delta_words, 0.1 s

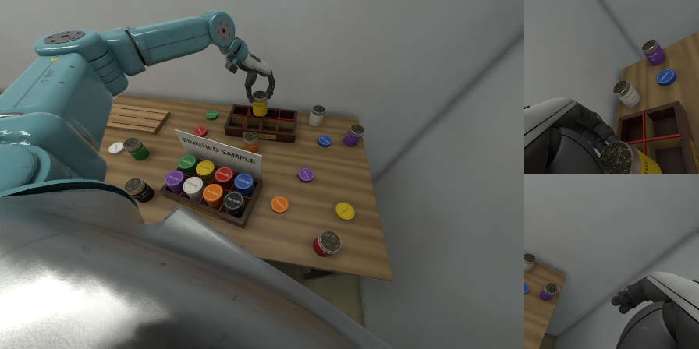R 318 54 186, 0 100 0, 52 0 85, 96, tips 15 -12 123, 21 106 124, 4 106 125. L -6 356 554, 0 100 0, -91 0 -42, 46, tips 15 -14 125, 21 -75 126, 4 -75 126. Base. Head 31 57. Camera 509, 0 84 55, 100 0 0

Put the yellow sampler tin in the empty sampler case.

R right 0t500500500 L left 12 down 3 away 40 tipaway 1 ccw 10 close 15t500495500i500503500m500502499 E500499
